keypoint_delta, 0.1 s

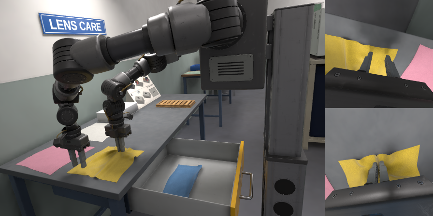R -235 435 891, 0 100 0, 92 0 -39, 6. L -373 411 748, 0 100 0, -92 0 40, 35. Base. Camera 1288, -3 28 96, 99 10 0

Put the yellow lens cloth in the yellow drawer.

R499504501505500498496500502 L522500489503501500503500500 B500500500
